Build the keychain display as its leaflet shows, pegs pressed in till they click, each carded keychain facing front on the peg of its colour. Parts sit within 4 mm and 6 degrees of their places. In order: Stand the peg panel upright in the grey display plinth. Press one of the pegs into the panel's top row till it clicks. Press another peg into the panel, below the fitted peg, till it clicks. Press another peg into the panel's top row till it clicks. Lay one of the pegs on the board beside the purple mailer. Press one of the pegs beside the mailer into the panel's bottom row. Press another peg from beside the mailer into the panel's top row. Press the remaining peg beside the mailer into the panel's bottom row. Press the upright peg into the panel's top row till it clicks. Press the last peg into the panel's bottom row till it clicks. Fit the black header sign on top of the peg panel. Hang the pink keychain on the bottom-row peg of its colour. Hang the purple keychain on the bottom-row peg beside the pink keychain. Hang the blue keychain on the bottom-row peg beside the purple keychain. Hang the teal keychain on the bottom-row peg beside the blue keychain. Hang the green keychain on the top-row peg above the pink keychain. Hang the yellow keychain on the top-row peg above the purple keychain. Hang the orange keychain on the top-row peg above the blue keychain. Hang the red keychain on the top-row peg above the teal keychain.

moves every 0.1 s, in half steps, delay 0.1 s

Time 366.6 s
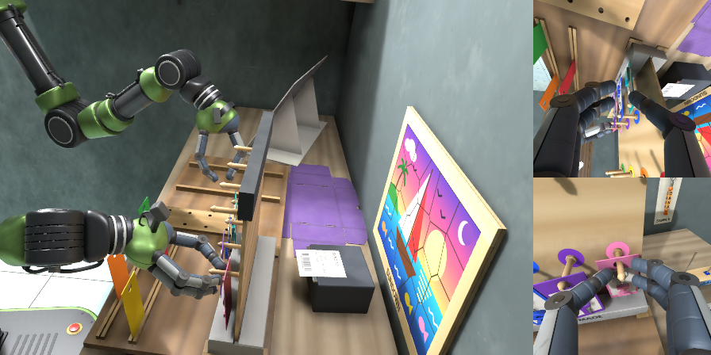C530 R487612367592534482481500402022t500480645i512519647m488519646e354618388 L482604435516585451599490513015t500517646i512485647m488484647e387605481

R448498538 L420458602502518501500
R452496567 L419458604502518501500
R480496592 L419460604502518501500
R510496596 L424460600500518500500
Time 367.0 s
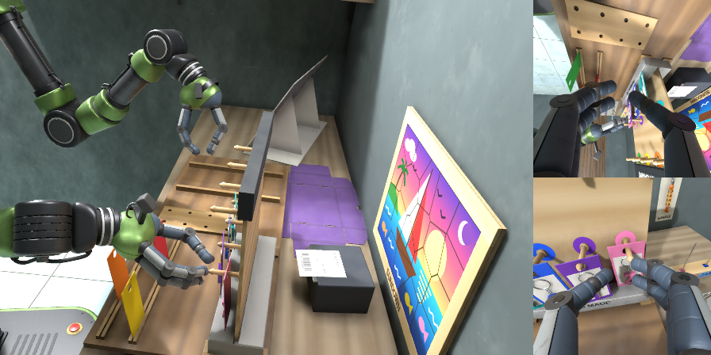C530 R480612373592534482481500402022t500480645i512519647m488519646e347618390 L469597451511586450599489505015t500517646i512485647m488484647e383608489

R532498572 L445472573
R543498539
R539500512 L487494516
R532498499
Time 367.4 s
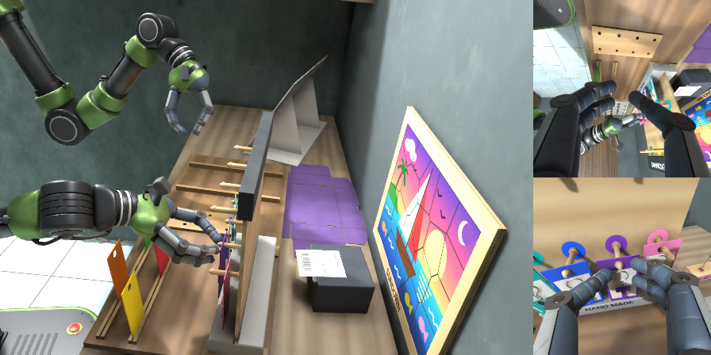C530 R485612384592534482480500402022t500480645i512519647m488519646e347618388 L461593463508586449599489498015t500517646i512485647m488484647e380610494

R520498497 L496498500
hold
R483498502
R461498509
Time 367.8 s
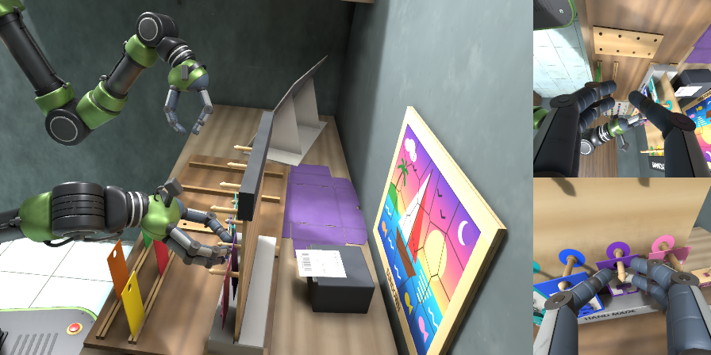C530 R488612384592534482481500402022t500480645i512519647m488519646e352618388 L461593463508586449599489498015t500517646i512485647m488484647e380610494

R449500536
R453498566
R480498592
R510498596
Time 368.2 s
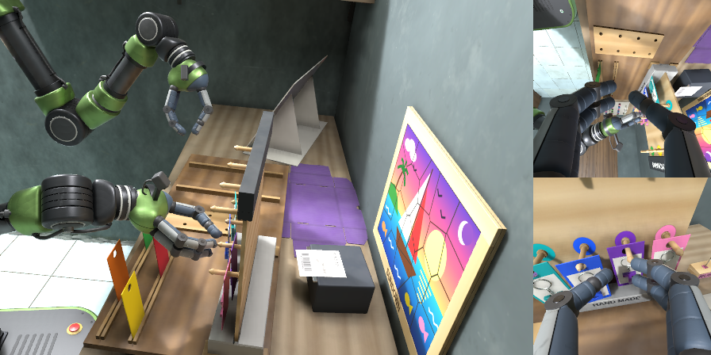C530 R482612390592534482480500402022t500480645i512519647m488519646e345618388 L461593463508586449599490498015t500517646i512485647m488484647e380610494

R532498572
R543498539
R539498512
R531496501
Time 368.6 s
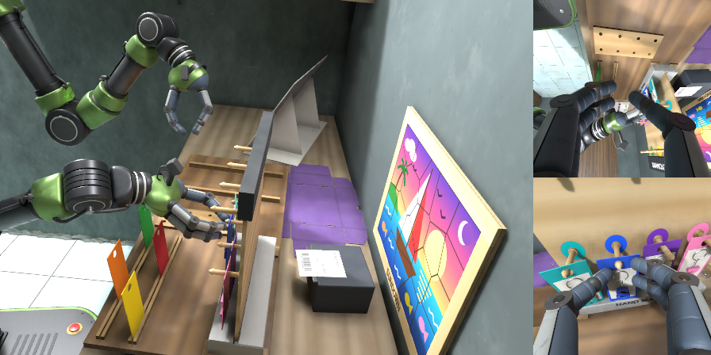C530 R487612401592534482480500402022t500480645i512519647m488519646e348618386 L461593463508586449599490498015t500517646i512485647m488484647e380610494

R520498497
hold
R486498501
R461498509
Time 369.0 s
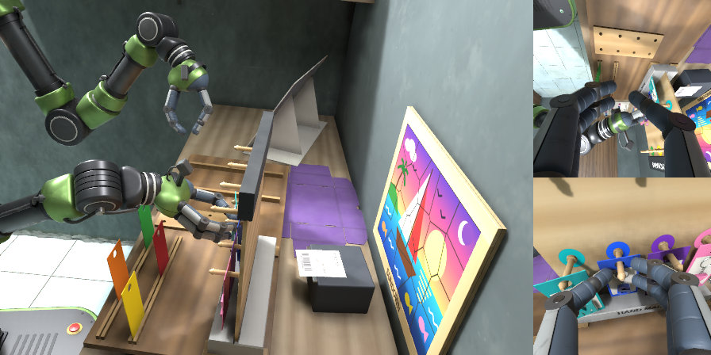C530 R490612400592534482481500402022t500480645i512519647m488519646e353618387 L461593463508586449599490498015t500517646i512485647m488484647e380610494

R448498538
R452498567
R480498592
R510498596
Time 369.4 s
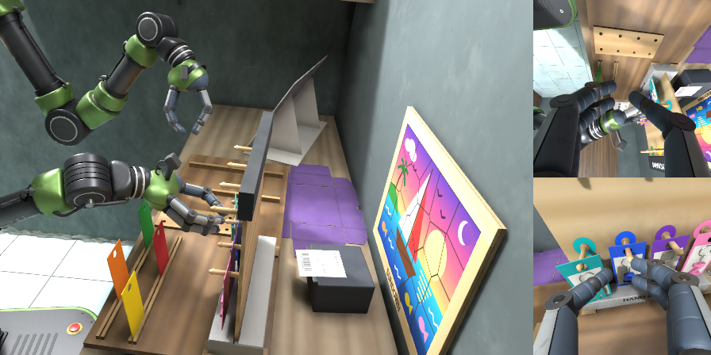C530 R483612406592534482481500402022t500480645i512519647m488519646e347618386 L461593463508586449599490498015t500517646i512485647m488484647e380610494

R533498570
R541498538
R539498512
R531498501
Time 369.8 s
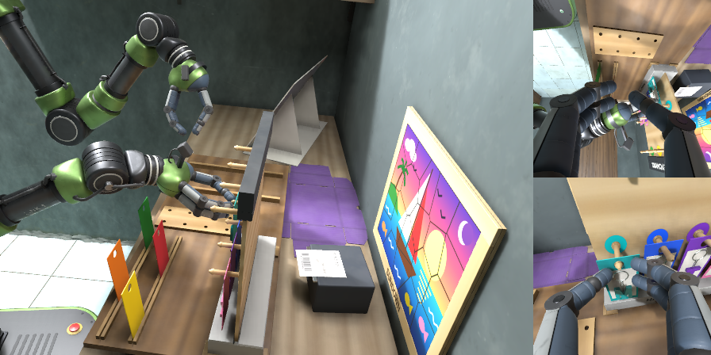C530 R488612417592534482480500402022t500480645i512519647m488519646e353618386 L461593463508586449599490498015t500517646i512485647m488484647e380610494

R522498498
R513498498
hold
hold
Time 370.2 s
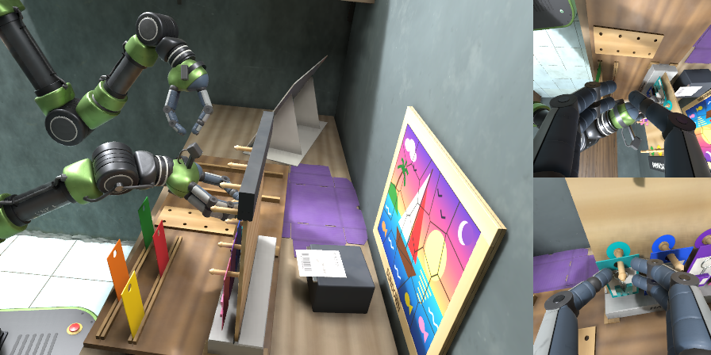C530 R492612417592534482481500402022t500480645i512519647m488519646e357618387 L461593463508586449599490498015t500517646i512485647m488484647e380610494

hold
hold
hold
hold
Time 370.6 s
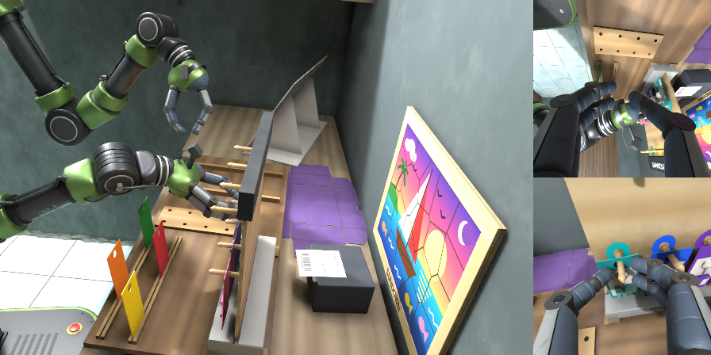C530 R492612417592534482481500402022t500480645i512519647m488519646e358618387 L461593463508586449599490498015t500517646i512485647m488484647e380610494

R498498499
hold
hold
R477498501 L480516466501504503500
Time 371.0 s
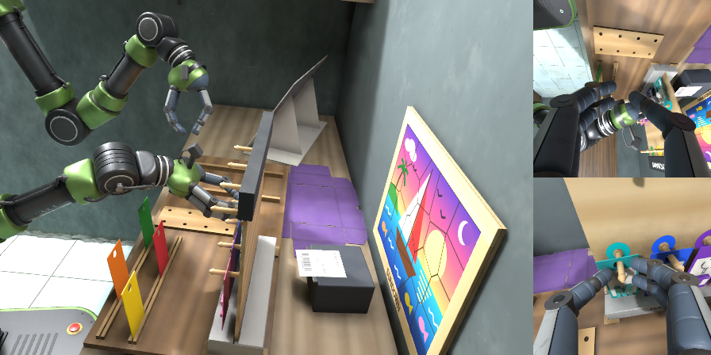C530 R492611417592534482481500402022t500480645i512519647m488519646e358618387 L461593463508586449599490498015t500517646i512485647m488484647e380610494

R454498500 L462532432501506503500
R428490486 L447548401502508505500
R416478462499496497500 L439552390502508505500
R423456424498492495500 L438554387502510505500
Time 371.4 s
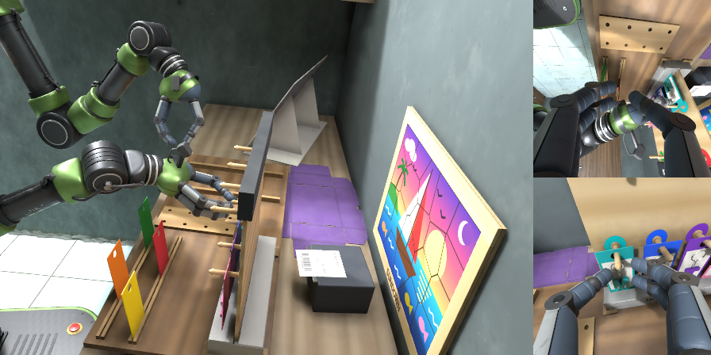C530 R485611416592534482481500402022t500480645i512519647m488519646e353618386 L456598453505586450600492495015t500517646i512485647m488484647e376612492

R439436390500488491500 L442556389500510504500
R456422367499486488500 L450564391500508504500
R466416357500486487500 L459568399500508504500
R471414352499484486500 L474554427
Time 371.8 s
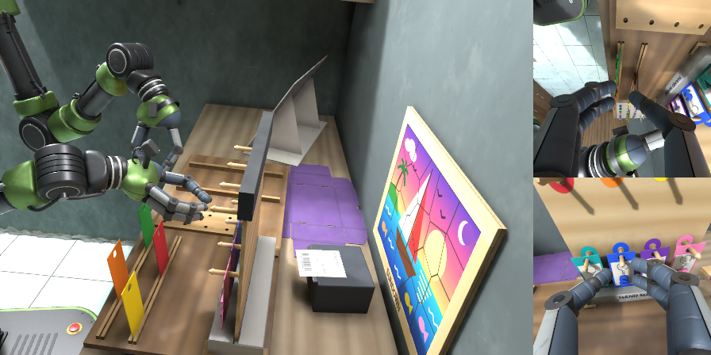C530 R476602399595530488487501401022t500480645i512519647m488519646e341617386 L447608435500587450599494490015t500517646i512485647m488484647e367614488

R471416352500484484500
R470416350498482483500 L492510485
R468418349499484481500
R468418349499482481500
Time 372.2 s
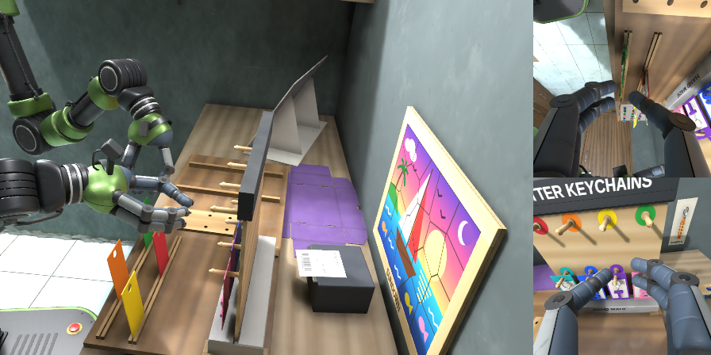C530 R471588376597522497497501400022t500480645i512519647m488519646e346617391 L444613428498587450599496488015t500517646i512485647m488484647e364615487

R466420348501482482500
R465422345500482484500
R466426352500484484500
R474446393
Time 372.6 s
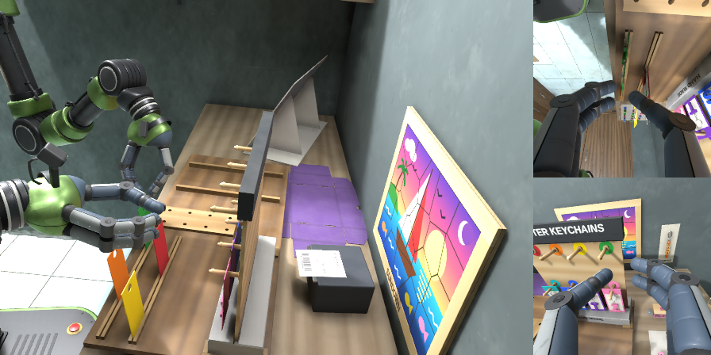C530 R467577355599513506506501400022t500480645i512519647m488519646e360618383 L444613428498587450599495488015t500517646i512485647m488484647e363615487

R485468440499494493500
hold
hold
hold
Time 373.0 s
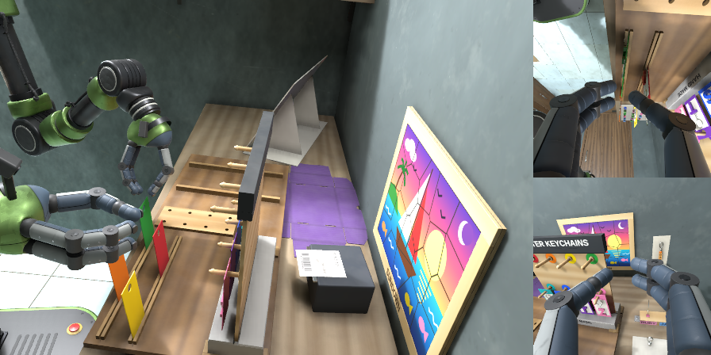C530 R463571342599508511511500401022t500480645i512519647m488519646e367617373 L444613427498587450599495488015t500517646i512485647m488484647e363615487

hold
hold
hold
R499500502
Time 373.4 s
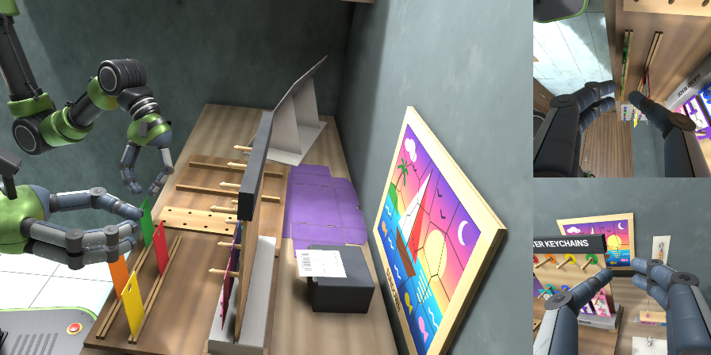C530 R464571341599508511511500401022t500480645i512519647m488519646e367617373 L444613428498587450599495488015t500517646i512485647m488484647e363615487

hold
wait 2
L502518501500504500500
L503538499500506500500
L504558500
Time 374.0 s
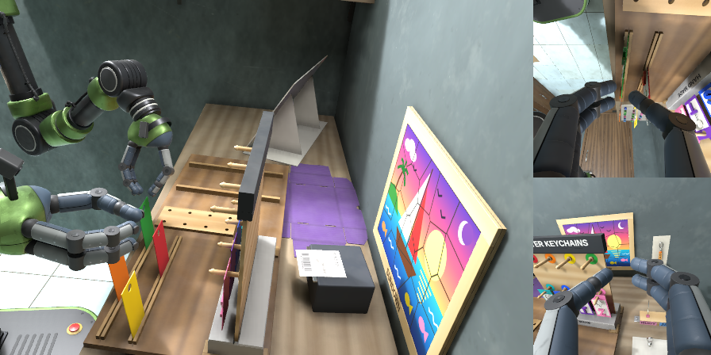C530 R464571341599508511511500401022t500480645i512519647m488519646e367617373 L444614427497587450599496487015t500517646i512485647m488484647e363615487

L504566500
L504556502
L502542501
L501524503
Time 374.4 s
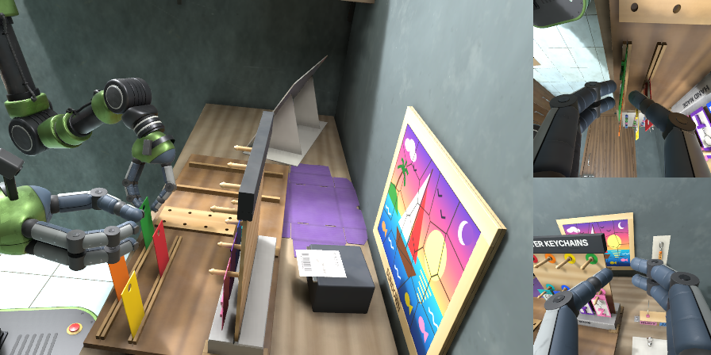C530 R464571342599508511511500401022t500480645i512519647m488519646e367617373 L445624427496587450599496485015t500517646i512485647m488484647e360616488

hold
L499504502
hold
hold
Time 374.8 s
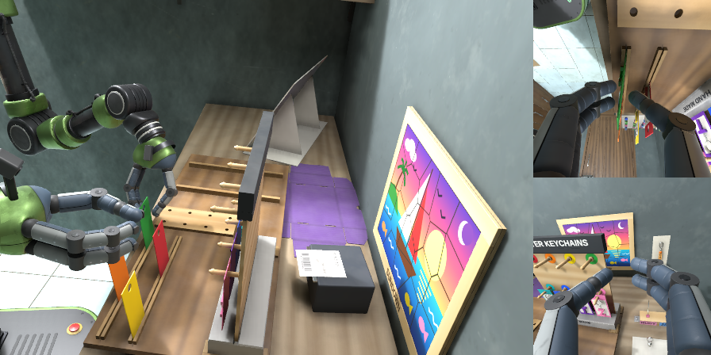C530 R464571341599508511511500401022t500480645i512519647m488519646e367617373 L446626427497587450599496486015t500517646i512485647m488484647e359616489

hold
Lt500495500i500506500m500506500
L499500502
Lt500495500i500506500m500506500
Lt500495500i500506500m500506500
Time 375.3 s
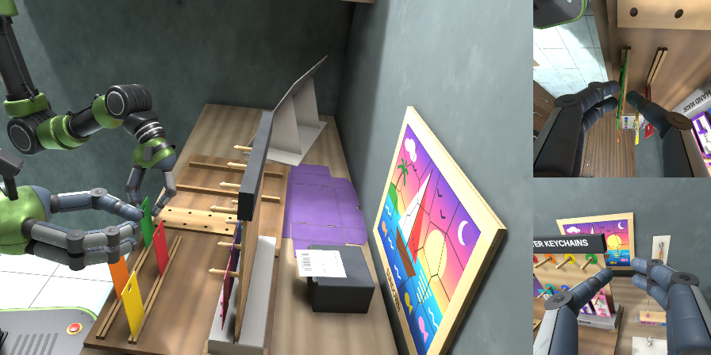C530 R464571341599508511511500401022t500480645i512519647m488519646e367617373 L446626427497587450599496486007t500513646i512489647m488489647e359616489

Lt500495500i500506500m500506500
Lt500495500
L499490502t500498499i500503499m500502499
L500474500t500495497i500505497m500504497
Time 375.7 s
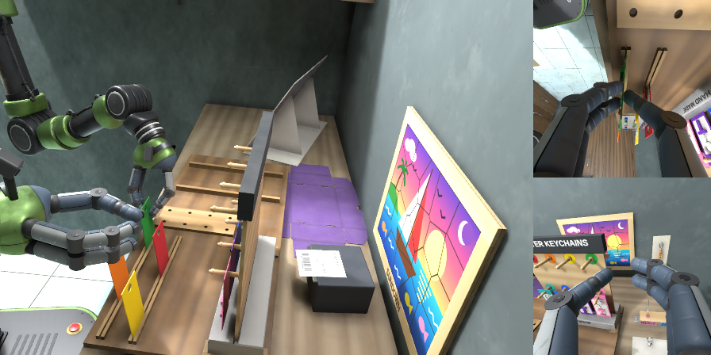C530 R464571341599508511511500401022t500480645i512519647m488519646e367617373 L446626427497587450599496486000t500509646i512493648m488493648e359616489

L500442491499498497500
L499410477499496497500t500493497i500506497m500505498
L496390448499490497500
L495384420501486498500t500494498i500505498
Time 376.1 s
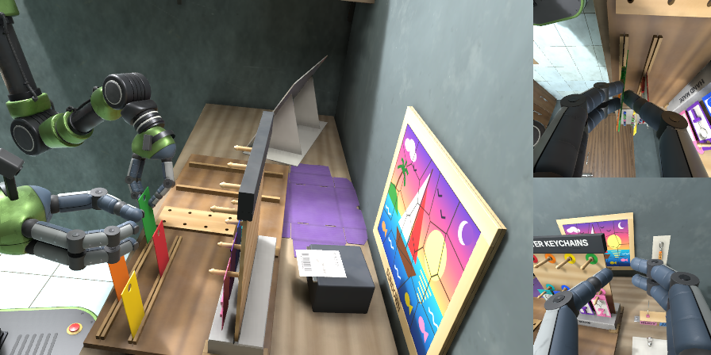C530 R464571342599508511511500401022t500480645i512519647m488519646e367617373 L446617425498587450599495487000t500508645i512494647m488494646e362615487

L501386396499482497500
L511390383500480496500
L530400377499478493500
L549412376500476491500
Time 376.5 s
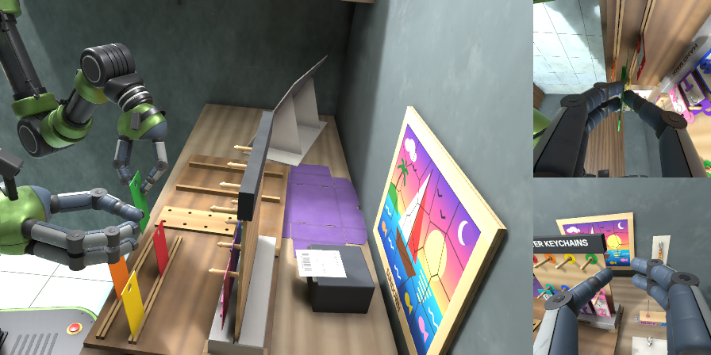C530 R464571341599508511511500401022t500480645i512519647m488519646e367617373 L447600409504587450600493496000t500508645i512494647m488494647e372611476

L568426378499476488500
L582438378500476487500
L593448382500476487500
L603458390500476487500
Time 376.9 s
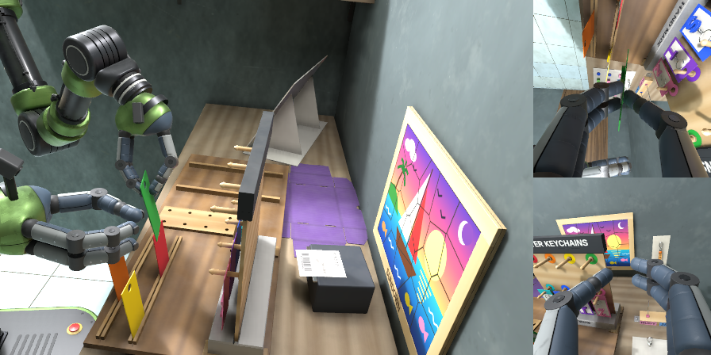C530 R464571341599508511511500401022t500480645i512519647m488519646e367617373 L458588390515586452599488509000t500508645i512494647m488494647e383600460

L609472407499478488500
L610484427498482492500
L591492454
L569496478
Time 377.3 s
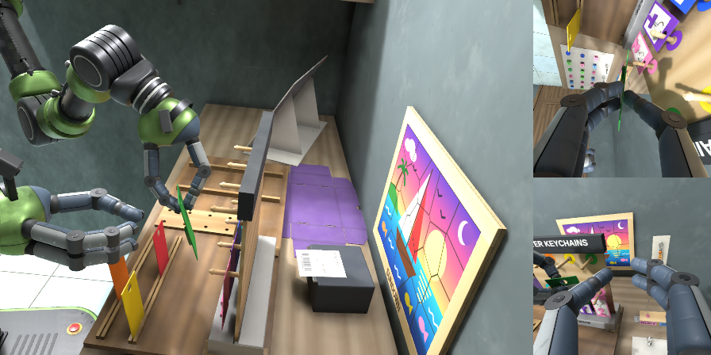C530 R464571341599508511511500401022t500480645i512519647m488519646e367617373 L476584374525586455596483520000t500508645i512494647m488494647e391587448

L540500494
hold
R496498503
hold
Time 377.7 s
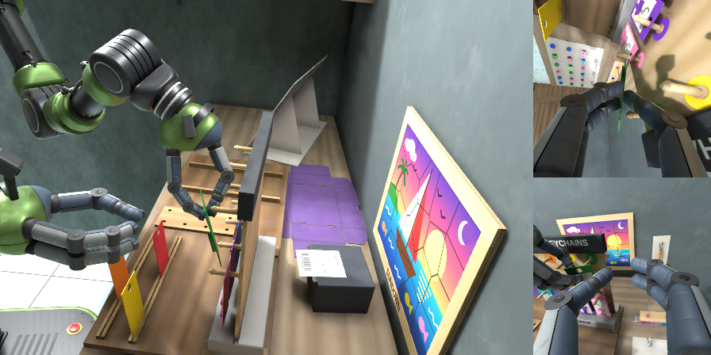C530 R464571342599508511511500401022t500480645i512519647m488519646e367617373 L483584372526585454596482522000t500508645i512494647m488494647e396582445

hold
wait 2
L504500502
L511502501
L515502501500498500500
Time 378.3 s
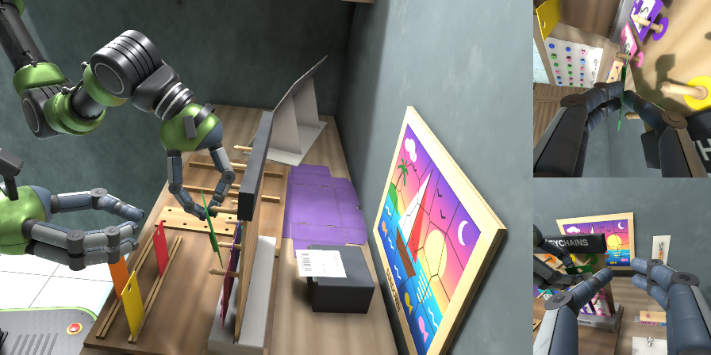C530 R464571342599508511511500401022t500480645i512519647m488519646e367617373 L483584372526585454596482522000t500508645i512494647m488494647e396582446

L515502501
L511498501500494496500
L508498502502490492500
L506498501501486489500
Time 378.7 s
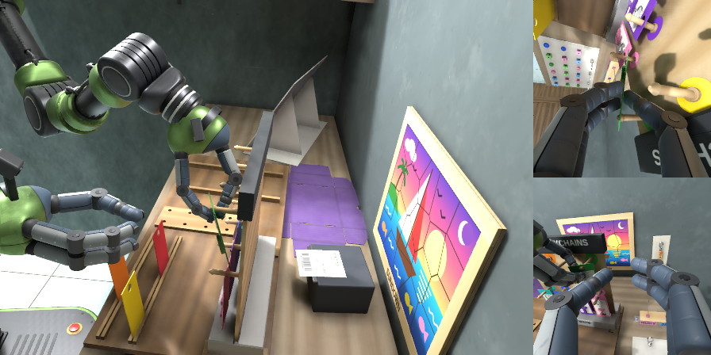C530 R464571342599508511511500401022t500480645i512519647m488519646e367617373 L486585372528585455595481523000t500508645i512494647m488494647e397580445

L504498502503486490500
L502498501
L500498500502494496500
L499498502
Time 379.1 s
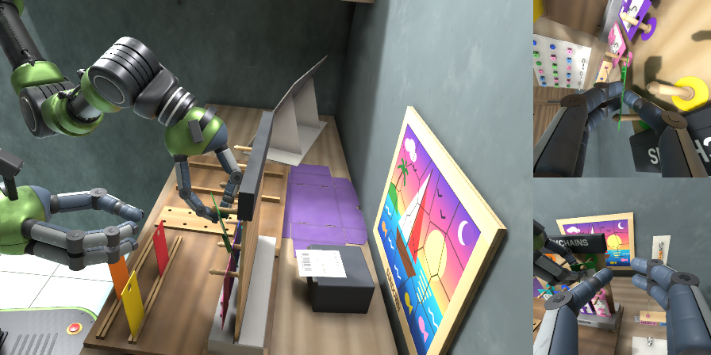C530 R464571341599508511511500401022t500480645i512519647m488519646e367617373 L487585372534584458593477529000t500508645i512494647m488494647e396581444

hold
hold
L495498502t500495498i500504499m500504499
L493500501t500498500i500501500m500501500
L490500501t500501500i500499500m500499500
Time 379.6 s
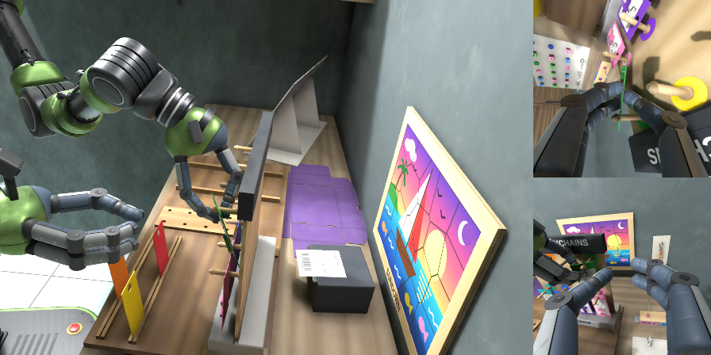C530 R464571342599508511511500401022t500480645i512519647m488519646e367617373 L487585372535584459592476530000t500508645i512494647m488494647e395580444

L491500504t500502500i500498500m500498500
L493496510t500503499i500497499m500497499
L493490517t500504500i500496500m500495500
L491480525t500506500i500493500m500493500
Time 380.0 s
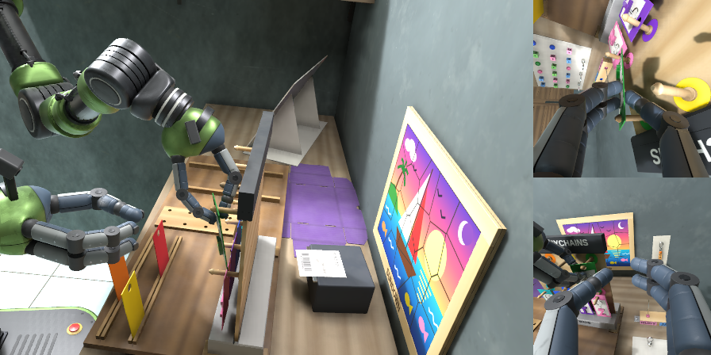C530 R464571342599508511511500401022t500480645i512519647m488519646e367617373 L486585372535584459592476530002t500511646i512492647m488492647e395581444

L486470531i500494500m500494500
L472452539
L457442543499504502500
L429466523499512506500
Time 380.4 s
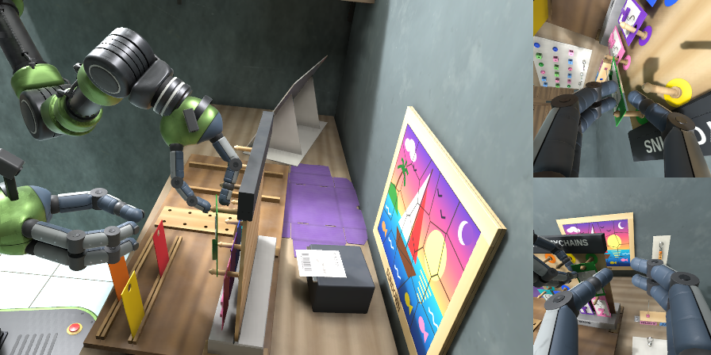C530 R464571342599508511511500401022t500480645i512519647m488519646e367617373 L485581377535584459592476530014t500516646i512485647m488485647e395583446

L405508499500524513500
L397562481499534518500
L404598476499538522500
L415624477499540522500
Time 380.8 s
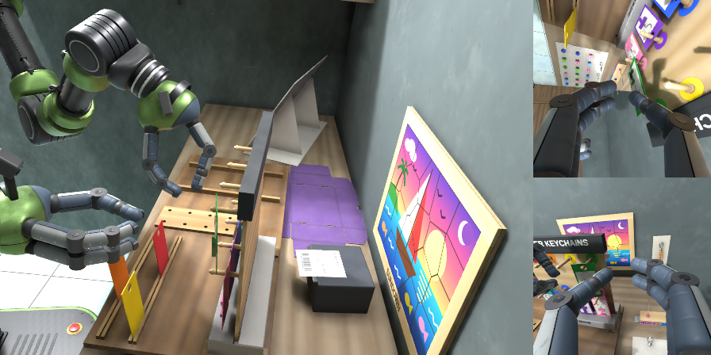C530 R464571342599508511511500401022t500480645i512519647m488519646e367617373 L472580378527585455596481521015t500516646i512485647m488485647e391588448

L423634479497540523500
L428640482497540523500
L433634485498536521500
L451596490499526515500
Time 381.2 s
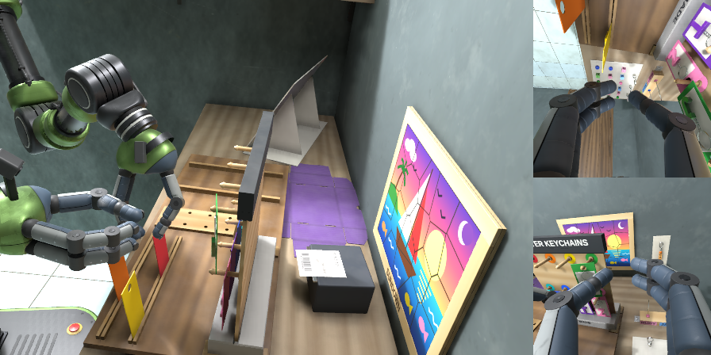C530 R464571342599508511511500401022t500480645i512519647m488519646e367617373 L459600374506587451600493500015t500516646i512485647m488485647e385596454

L471554496
L488518498498506504500
hold
hold
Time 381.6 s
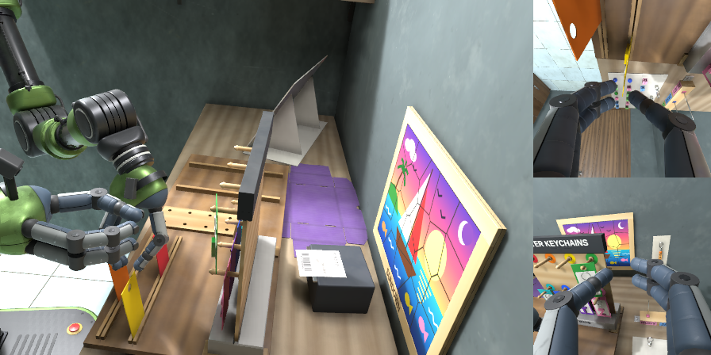C530 R464571342599508511511500401022t500480645i512519647m488519646e367617373 L453613373494587451599500488015t500516646i512485647m488485647e382600457

hold
L501518503
L505538503499500502500
L507558504
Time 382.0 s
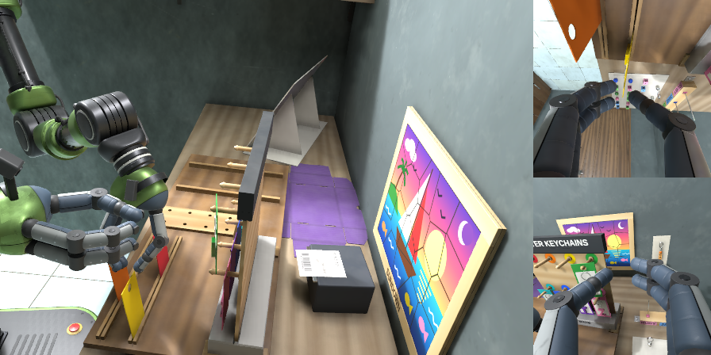C530 R464571342599508511511500401022t500480645i512519647m488519646e367617373 L453614373494587450599500488015t500516646i512485647m488485647e382600457

L505564503
L504556502
L502540501
L501524503
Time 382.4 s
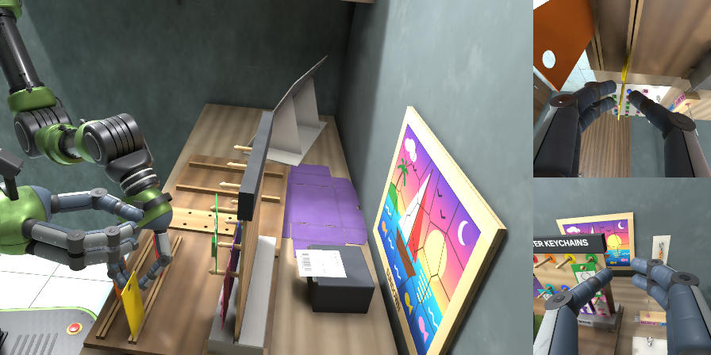C530 R464571342599508511511500401022t500480645i512519647m488519646e367617373 L454624373493586450599501488015t500516646i512485647m488485647e381601459

hold
hold
hold
L497498501
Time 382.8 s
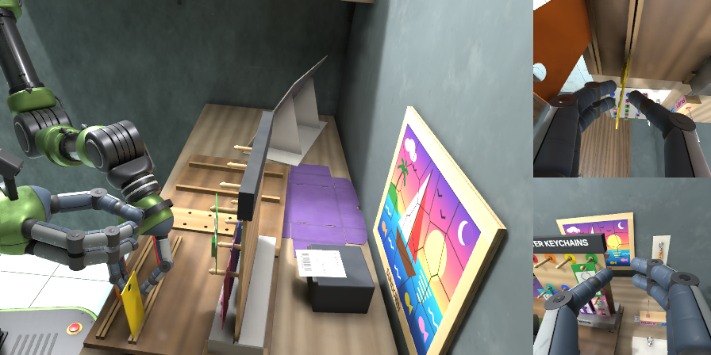C530 R464571342599508511511500401022t500480645i512519647m488519646e367617373 L454626373493586450599501488015t500516646i512485647m488485647e380602460

hold
L497498501501500498500t500495500i500505500m500505500
hold
L497500501503498499500t500495500i500505500m500505500
L497500501501498498500t500495500i500506500m500506500
Lt500495500i500506500m500505500
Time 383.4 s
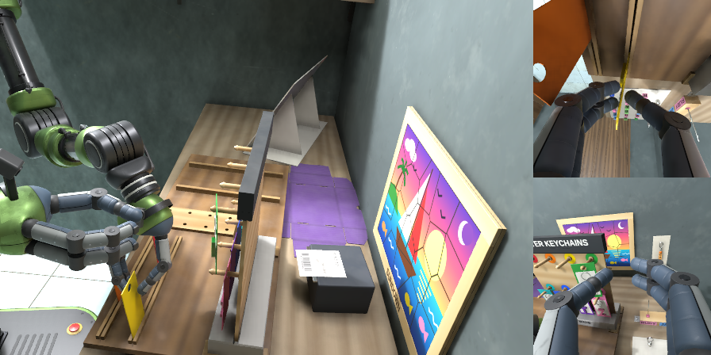C530 R464571342599508511511500401022t500480645i512519647m488519646e367617373 L454626373494587451599501489005t500511646i512489647m488489647e380602460

Lt500495500i500506500m500506500
L499494502t500498499i500502499m500502499
L502484501t500495497i500504498m500504498
L505460503
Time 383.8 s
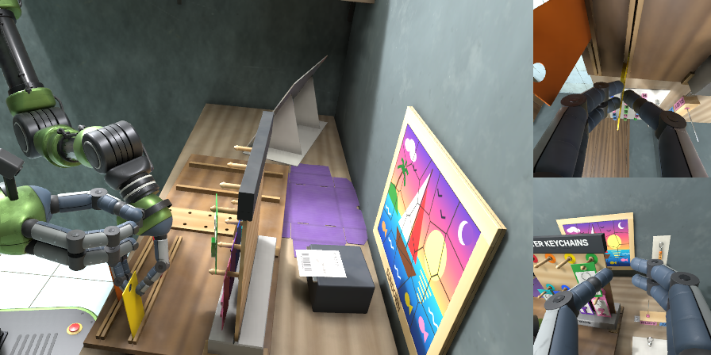C530 R464571342599508511511500401022t500480645i512519647m488519646e367617373 L454626373494587451599500489000t500509646i512493647m488493647e380602460

L509426505501498498500t500493497i500505498m500505498
L521398516500492496500t500494498
L538380530501484489500
L555374546502476488500
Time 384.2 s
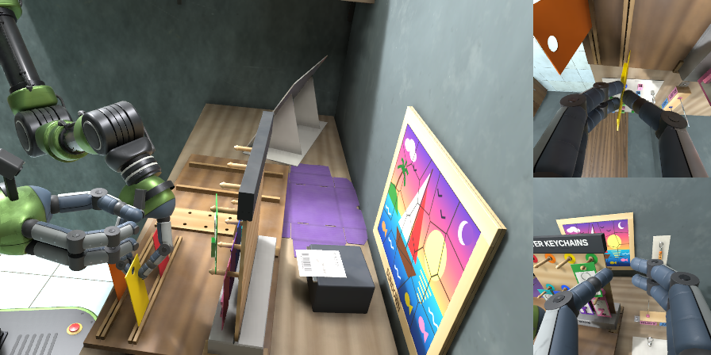C530 R464571341599508511511500401022t500480645i512519647m488519646e367617373 L457615374496587451600499491000t500508645i512493647m488493647e382600458

L565372553504472484500
L565372560502470483500
L560374566503468481500
L564394562501468482500
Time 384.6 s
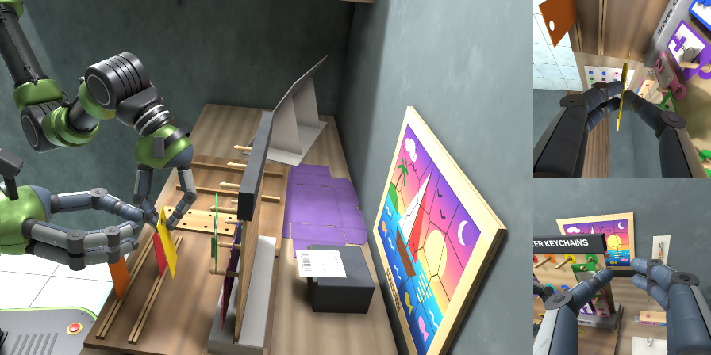C530 R464571342599508511511500401022t500480645i512519647m488519646e367617373 L467595382511587453599491506000t500508645i512493647m488493647e388595455

L578430549500472484500
L582464528497478489500
L572486514
L550494504497494496500
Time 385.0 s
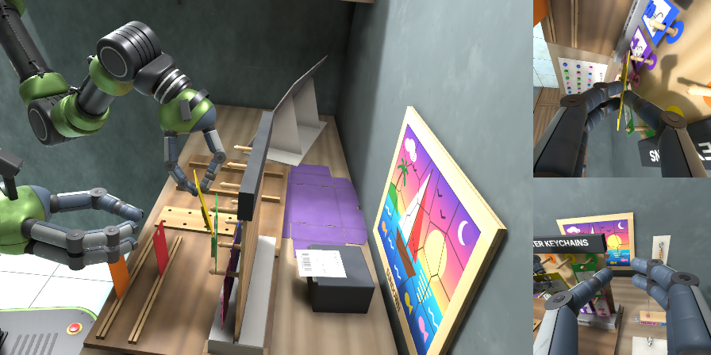C530 R464571342599508511511500401022t500480645i512519647m488519646e367617373 L480584389525586455596483520000t500508645i512493647m488493647e393590454

hold
hold
hold
hold
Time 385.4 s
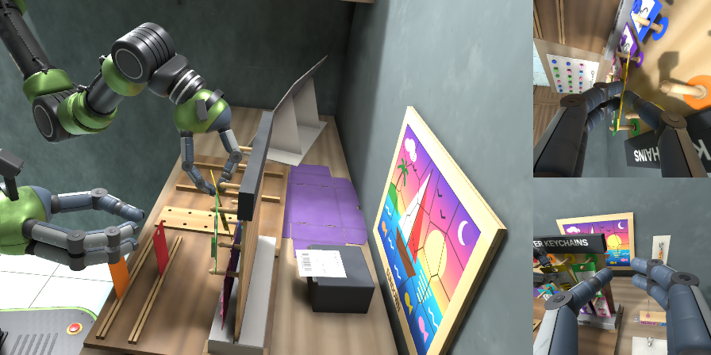C530 R464571342599508511511500401022t500480645i512519647m488519646e367617373 L485584389526585455596482522000t500508645i512493647m488493647e396588454

hold
L503500504498496508500
L507500504496492516500
L512500504496492516500
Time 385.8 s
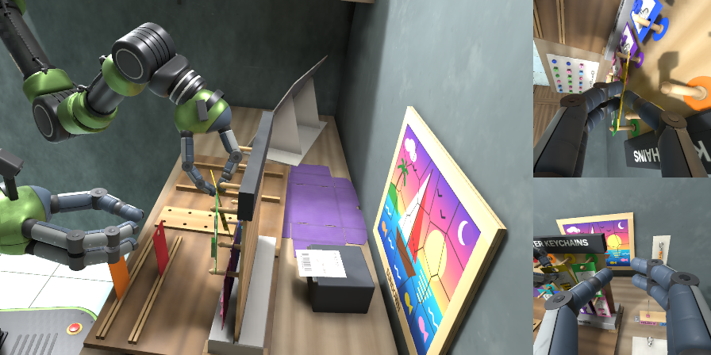C530 R464571342599508511511500401022t500480645i512519647m488519646e367617373 L485584389525585454596484523000t500508645i512493647m488493647e396588454

L512498502499494511500
L510498503502492501500
L508496502503490495500
L504496500503486490500
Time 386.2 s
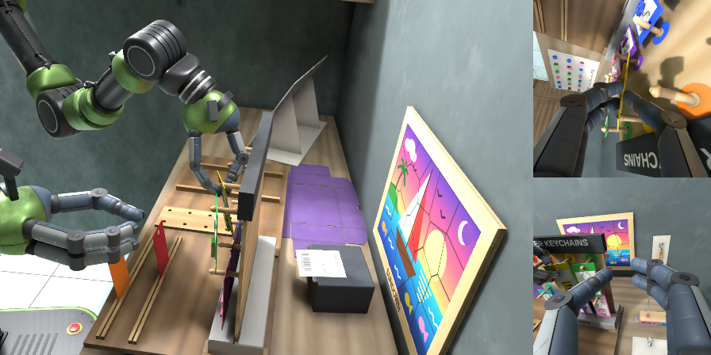C530 R464571342599508511511500401022t500480645i512519647m488519646e367617373 L487584389522587455596489527000t500508645i512493647m488493647e399584453

L504498500503486490500
hold
hold
hold
